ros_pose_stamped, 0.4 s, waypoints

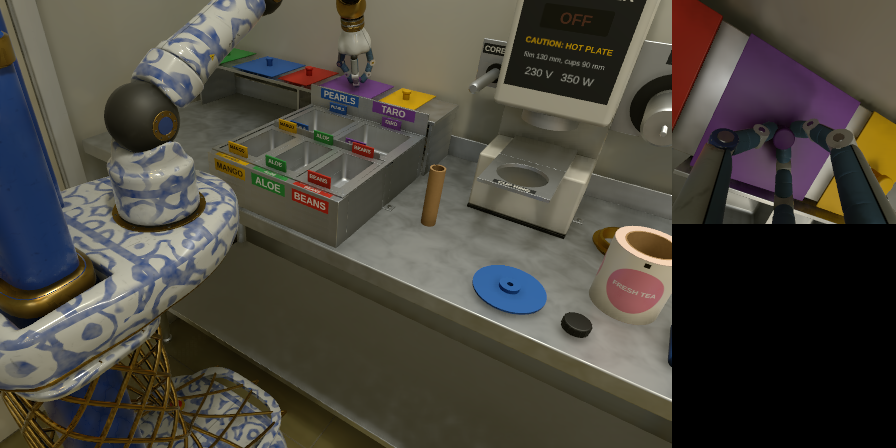R 749 14 1039, 27 1 -96, 0 -100 -1, 15, tips 0 -16 146, 15 8 146, -12 6 145. Base. Camera -368 -646 1425, 70 44 -56, 56 -83 5
pose: {position: {x: 0.7493, y: 0.0144, z: 1.0391}, orientation: {x: -0.990, y: 0.003, z: -0.138, w: 0.005}}
gripper: {position: 0.0148}
thumb: {thumb_x: 0.0000, thumb_y: -0.0163, thumb_z: 0.1457}
index: {index_x: 0.0147, index_y: 0.0076, index_z: 0.1461}
middle: {middle_x: -0.0118, middle_y: 0.0063, middle_z: 0.1451}
base: {forward: 0.0000, left: 0.0000, turn_left: 0.000}

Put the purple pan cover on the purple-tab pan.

pose: {position: {x: 0.7495, y: 0.0145, z: 1.0597}, orientation: {x: -0.990, y: 0.003, z: -0.138, w: 0.006}}
gripper: {position: 0.0006}
thumb: {thumb_x: 0.0000, thumb_y: 0.0010, thumb_z: 0.1367}
index: {index_x: -0.0088, index_y: -0.0056, index_z: 0.1310}
middle: {middle_x: 0.0082, middle_y: -0.0037, middle_z: 0.1321}
base: {forward: 0.0001, left: 0.0000, turn_left: 0.000}
